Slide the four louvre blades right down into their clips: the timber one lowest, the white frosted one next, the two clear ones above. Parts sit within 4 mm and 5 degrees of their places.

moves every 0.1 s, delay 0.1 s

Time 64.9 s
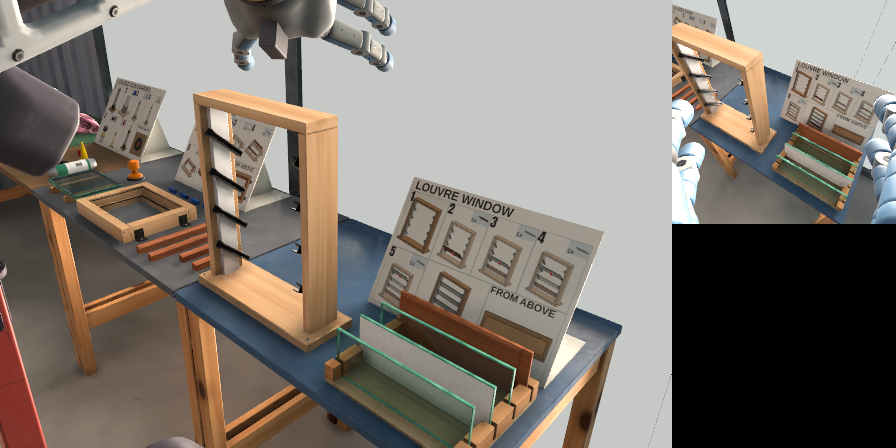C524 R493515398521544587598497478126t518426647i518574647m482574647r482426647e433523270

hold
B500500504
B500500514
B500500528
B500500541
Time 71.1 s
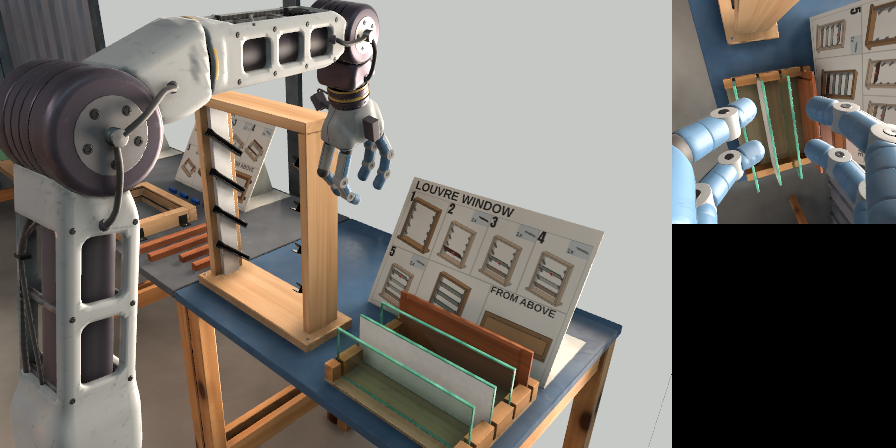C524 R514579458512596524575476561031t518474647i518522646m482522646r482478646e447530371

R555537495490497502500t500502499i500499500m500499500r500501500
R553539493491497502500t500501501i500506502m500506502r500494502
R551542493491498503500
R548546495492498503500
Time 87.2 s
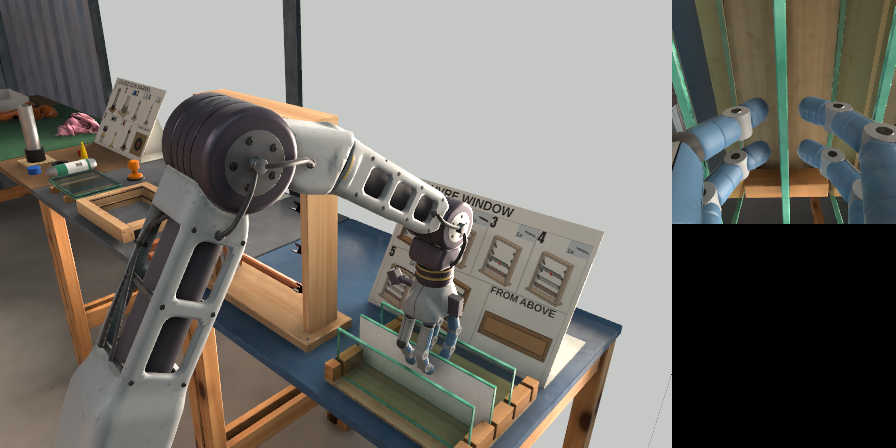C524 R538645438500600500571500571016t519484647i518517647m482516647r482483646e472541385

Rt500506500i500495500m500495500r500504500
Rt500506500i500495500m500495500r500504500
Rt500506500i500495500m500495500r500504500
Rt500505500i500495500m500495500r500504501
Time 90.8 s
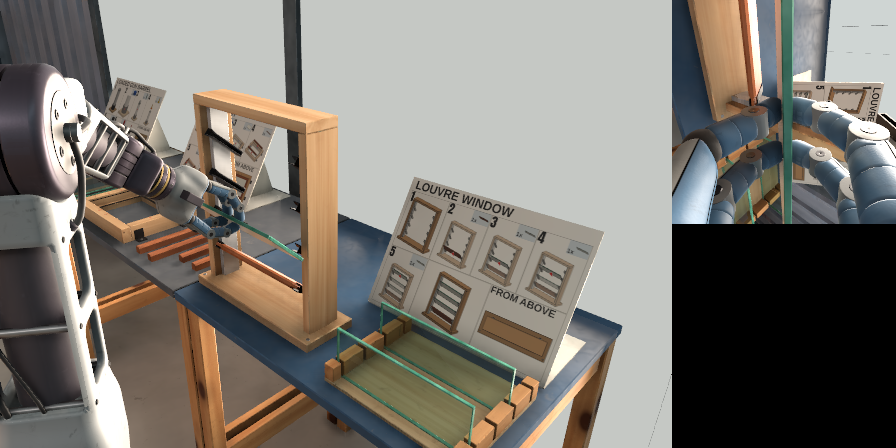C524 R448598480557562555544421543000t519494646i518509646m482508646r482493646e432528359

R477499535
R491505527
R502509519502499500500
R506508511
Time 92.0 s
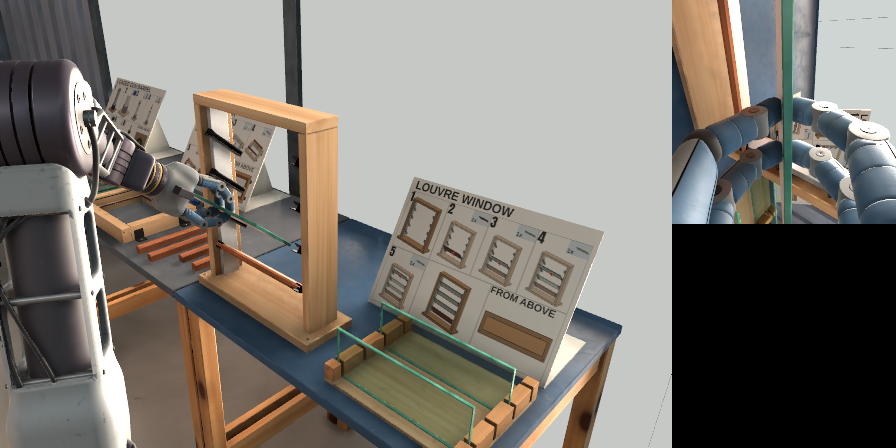C524 R445603496558558558541418541000t519494646i518509646m482508646r482493646e428530374

R505506505
R505505504
R506505504
R505505504
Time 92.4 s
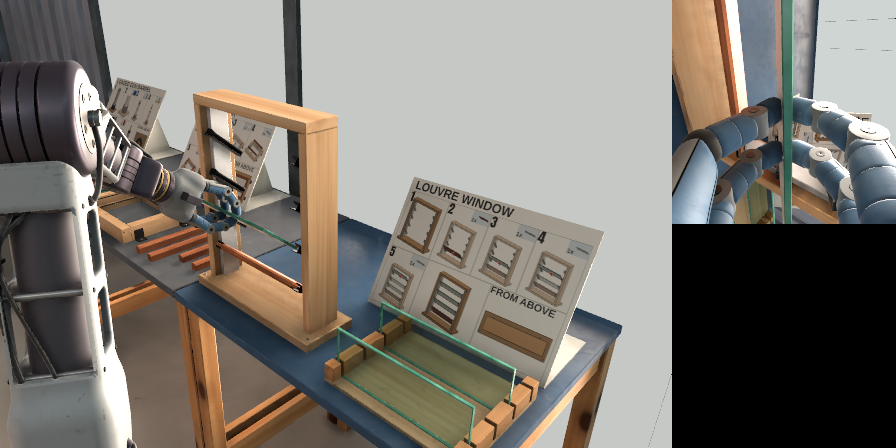C524 R447605497558558557540418541000t519494646i518509646m482508646r482493646e428531377

R504504504
R502502503
hold
hold
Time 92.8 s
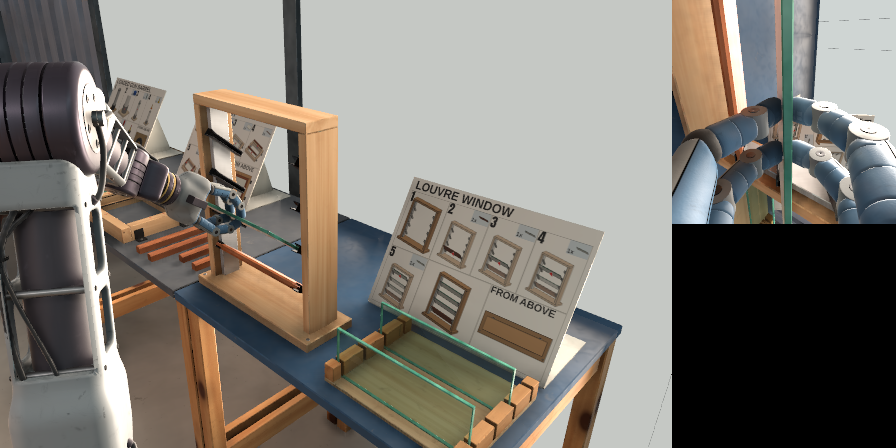C524 R448607499558558557540418541000t519494646i518509646m482508646r482493646e428531378

hold
R504503503
R508509508
R512514512
R514515514
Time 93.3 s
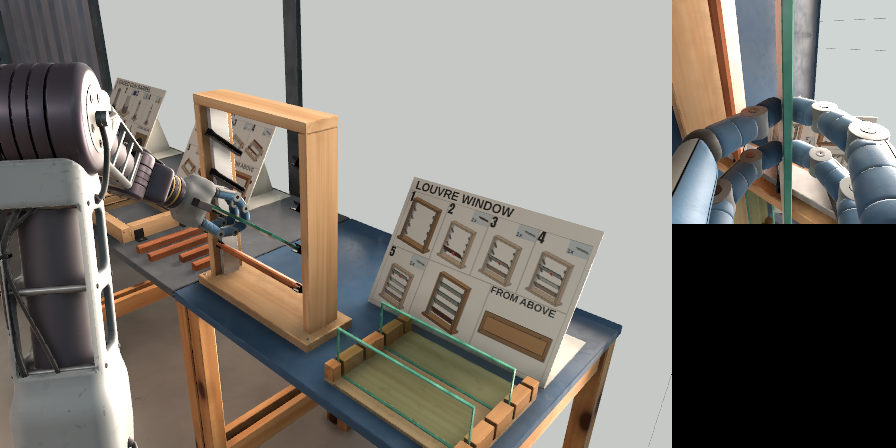C524 R451610501558558557540418541000t519494646i518509646m482508646r482493646e428532382

R515517514
R515517514
R513515513
R512513512
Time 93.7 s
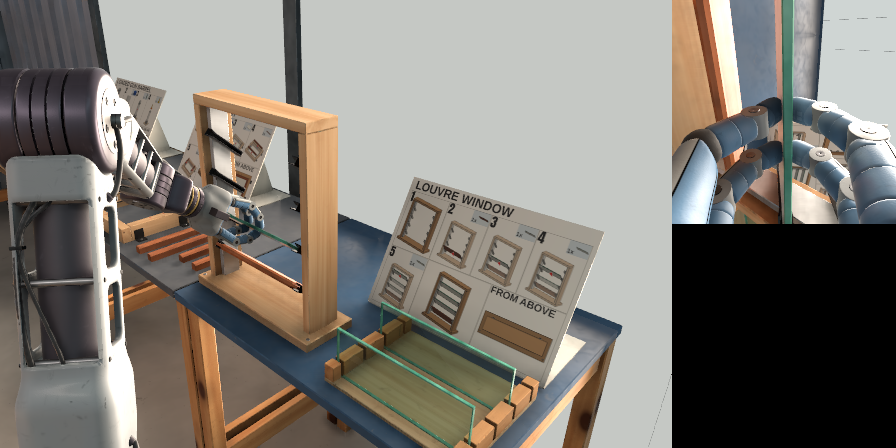C524 R458617507558558557540418541000t519494646i518509646m482508646r482493646e429535390

R508509509
R506506506
hold
hold
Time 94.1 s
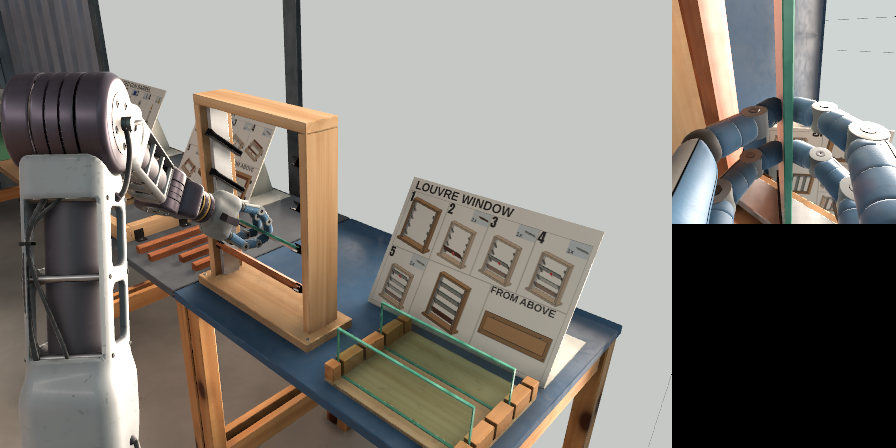C524 R460620510558557558540418541000t519494646i518509646m482509646r482494645e430536393

R501502501t500522487i500467478m500468480r500530481
Rt500508496i500487494m500488495r500511495
R501501501t500499500i500500501m500500501r500501500
Ri500501500m500501500r500500499
R501501500r500500499
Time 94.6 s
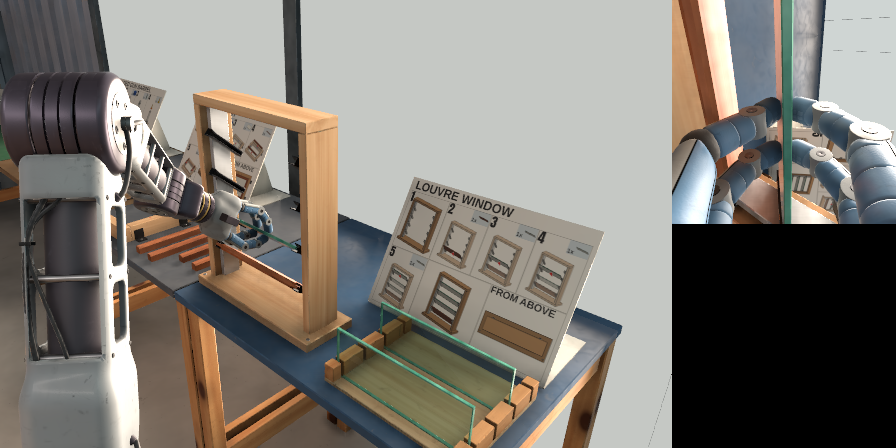C524 R460620510558557558540418541003t519492647i518511647m482510647r482491646e430536393

R500500499t500500499i500500499m500500499
R496496495t500498499i500502499m500502499r500498500
R491491491t500493499i500507499m500507499r500494500
R484483483t500489500i500511500m500511500r500489501
R479479476t500492501i500507501m500507501r500492501
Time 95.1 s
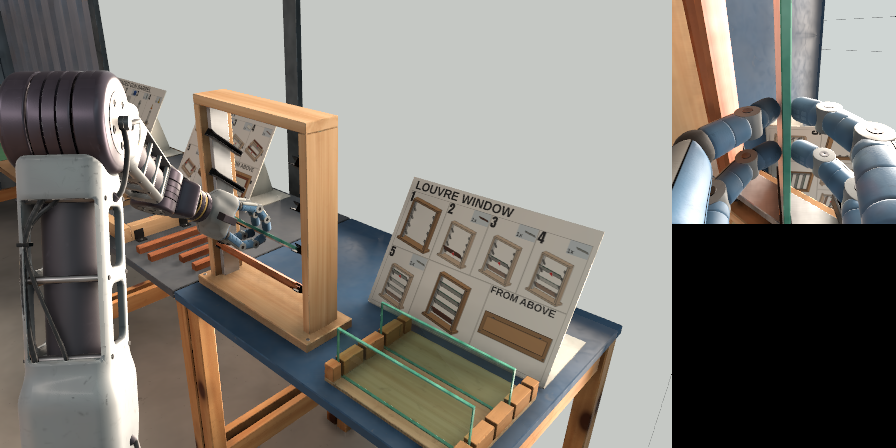C524 R457617506558557558540418541016t519485646i518517646m482516646r482486646e429534388

R477473467i500502501m500503501
R481473461
R491475454i500499500
R503481450499500501500
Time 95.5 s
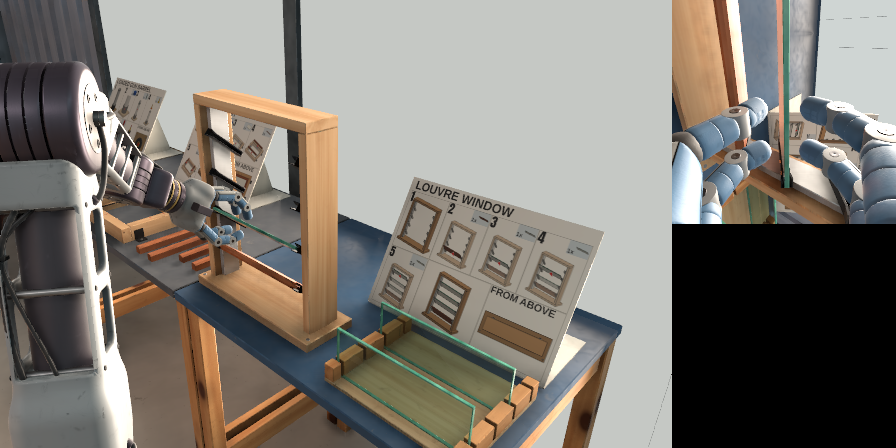C524 R449606491558557558540418541022t519481647i518519647m482519647r482481646e429530371

R518489451497501503500
R529496454494501505500
R537502459492500507500
R540504462491500509500
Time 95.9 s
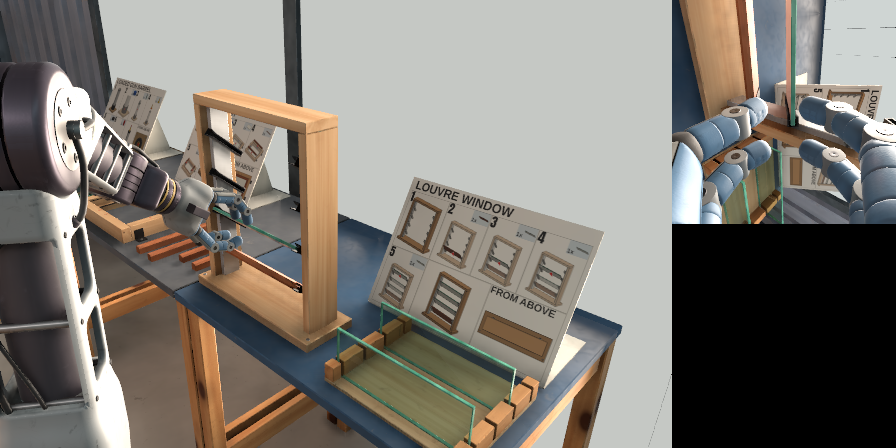C524 R457603473555563555544422545022t519481647i518519647m482519647r482481646e433528350

R540505466490501510500
R538504469490501510500
R537504473489501510500
R536504475489501510500
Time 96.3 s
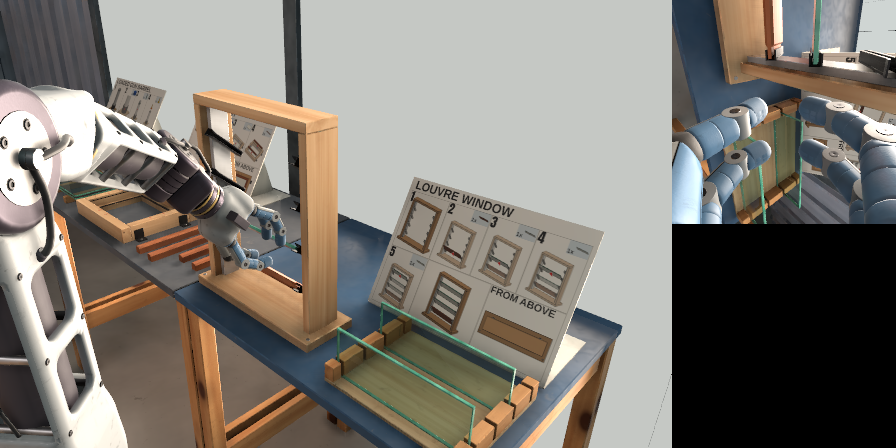C524 R475606457544578544555438556022t519481647i518519647m482519647r482481646e430529341

R538505475488500511500
R541505474487500512500
R544505475486500513500
R545505475486500513500
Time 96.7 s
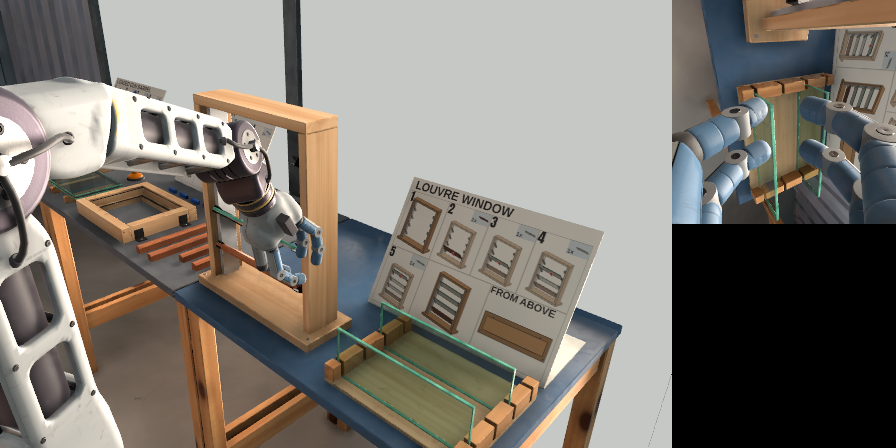C524 R491608446529591529564459565022t519481647i518519647m482519647r482481646e429528348

R548506475486500513500
R550507475487501512500
R551508476487501511500
R550510477488500510500
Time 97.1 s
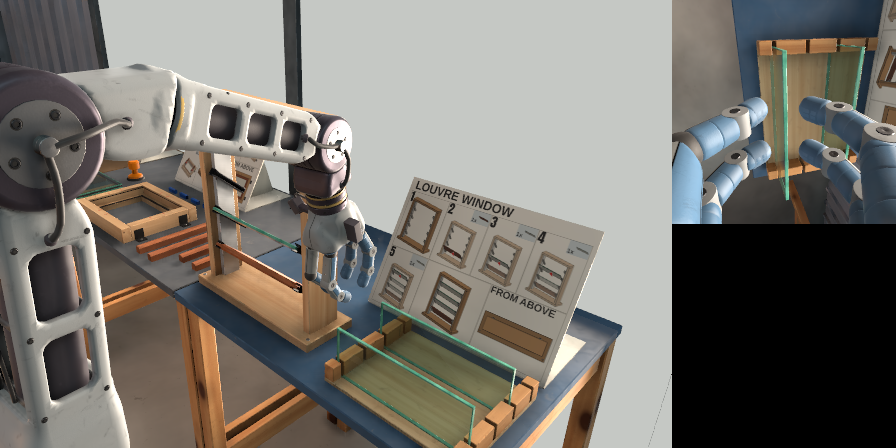C524 R508611437513598514570481569022t519481647i518519647m482519647r482481646e440529361

R545519480490500508500
R538528483493500506500
R525537488495500504500
R514539493497500502500
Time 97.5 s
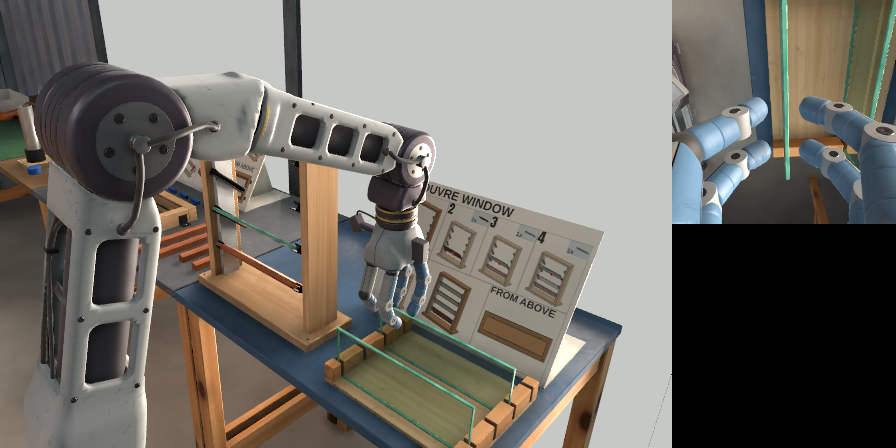C524 R526622428501600501571498571022t519481647i518519647m482519647r482481646e455532371

R505530497
R502517499
R500507500500500500500
hold
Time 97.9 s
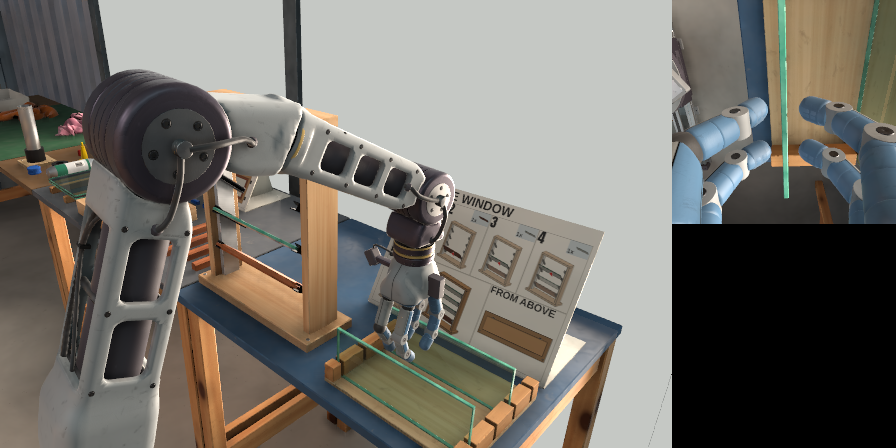C524 R528631427500600500571500571022t519481647i518519647m482519647r482481646e458533373

hold
hold
R500507500
R499516500
R499526500
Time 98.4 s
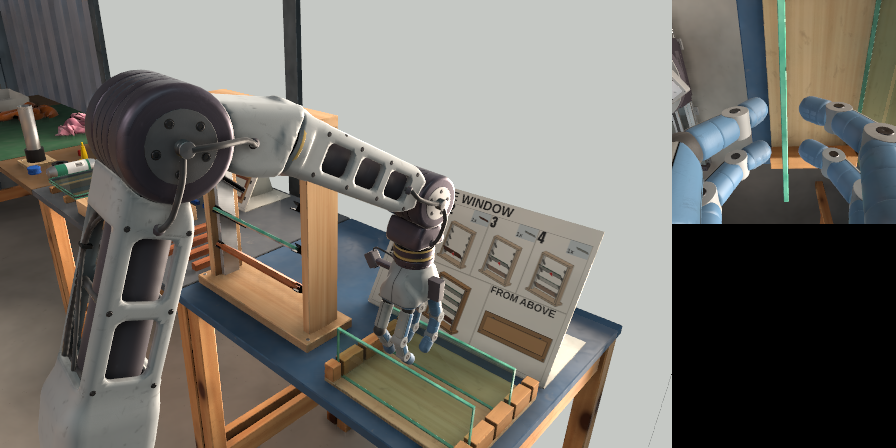C524 R528634427500600500571500571022t519481647i518519647m482519647r482481646e459533374

R500529500
R500526500
R500518500
R499509500
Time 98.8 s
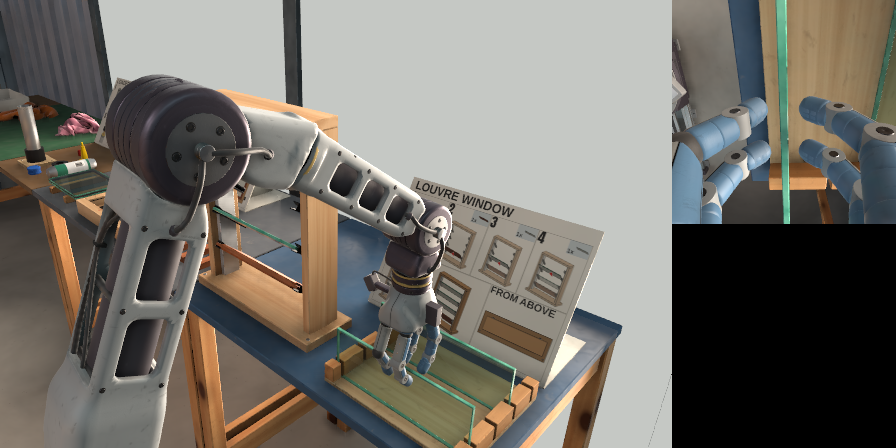C524 R527643427500600500571500571022t519481647i518519647m482519647r482481646e463535377

hold
R500500500
hold
Rt500502500i500498500m500498500r500501500
R500500500t500506500i500495500m500495500r500505500
R500501500i500495500m500495500
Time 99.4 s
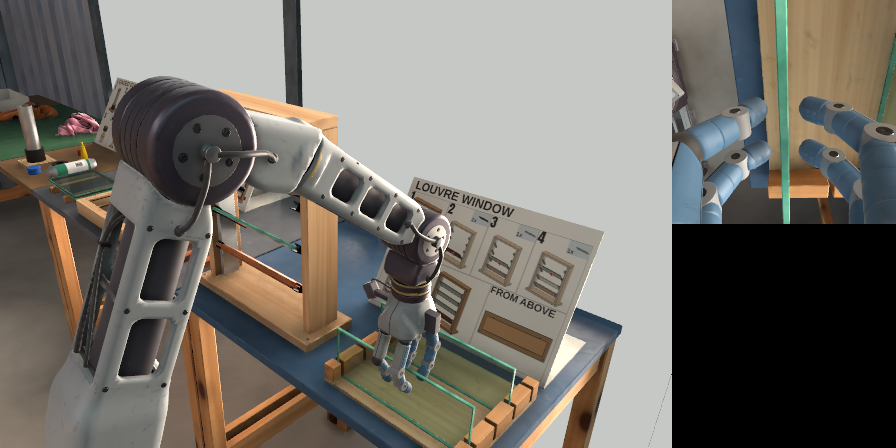C524 R527645427500600500571500571020t519482647i518518647m482518647r482482646e463535377

Rt500506500i500494500m500495500r500505500
Rt500506500i500494500m500495500r500505500
Rt500506500i500494500m500495500r500505500
Rt500506500i500494500m500494500r500505500
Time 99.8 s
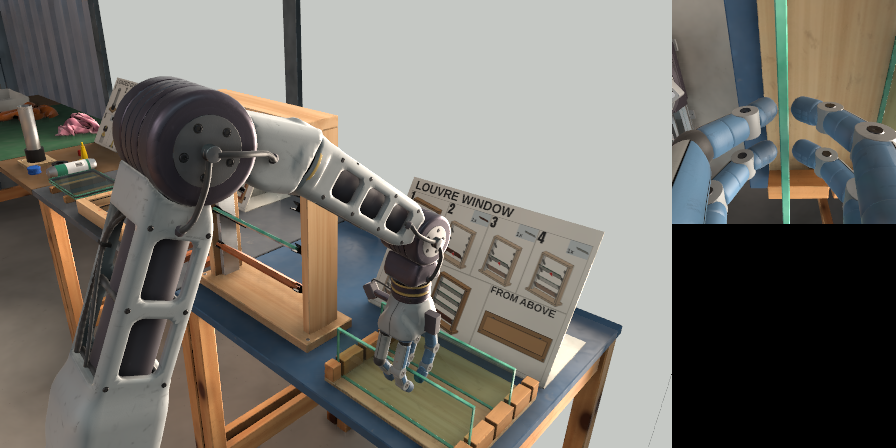C524 R527645427500600500571500571005t519490647i518511647m482512647r482488647e463535377

Rt500501500i500499500m500494500r500505500
Rm500499499r500505500
Rt500508496i500489495m500490495r500508496
Rt500520489i500473485m500475485r500524486
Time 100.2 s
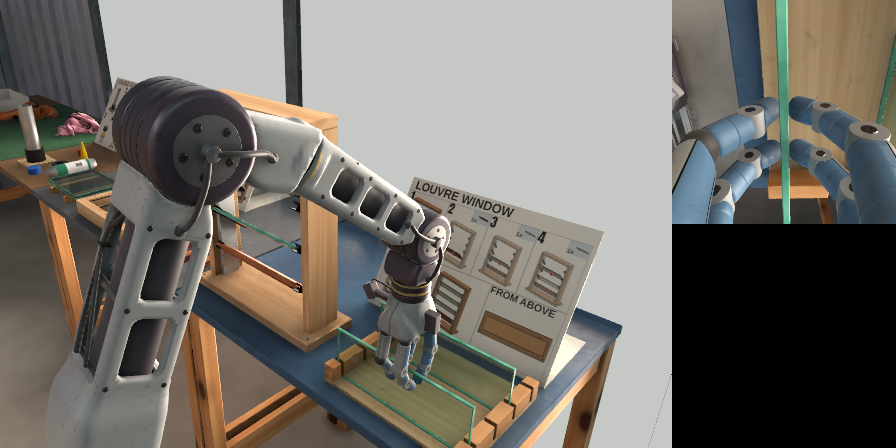C524 R527645427500600500571500571003t519491647i518510647m482510647r482492647e463535377

Rt500529482i500460473m500461474r500536474
Rt500531480i500458469m500459470r500539471
hold
R500498500m500460471
R500490500
R500481500
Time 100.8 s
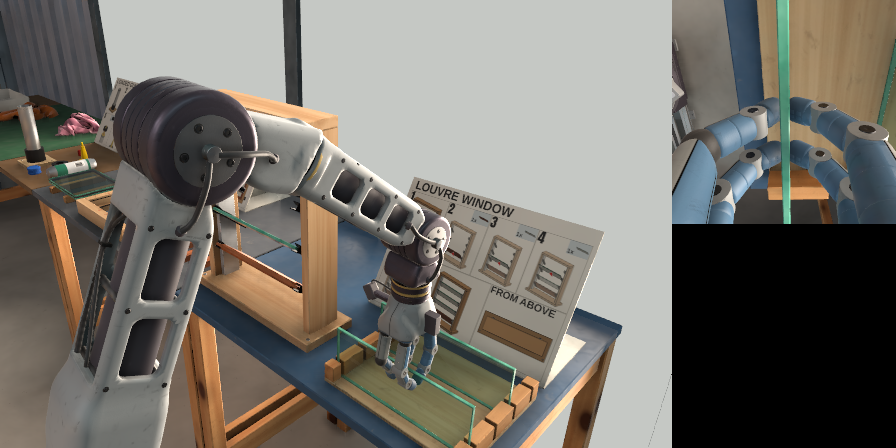C524 R527644427500600500571500571000t519493646i518508646m482508646r482493646e463535377

R500468500
R498459501
R489452502501500499500
R478453503502500498500
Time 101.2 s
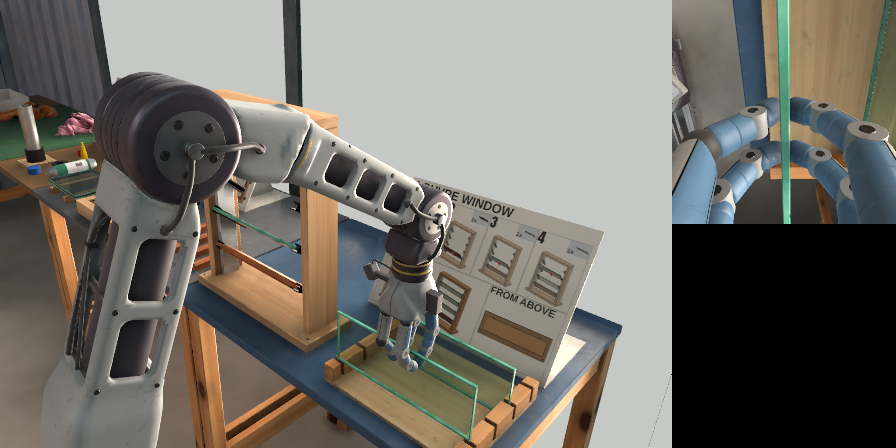C524 R527631427500600500571500571000t519494646i518509646m482508646r482493646e456532372

R464459504504500496500
R454468506506500494500
R448472508508500493500
R448473510509500492500
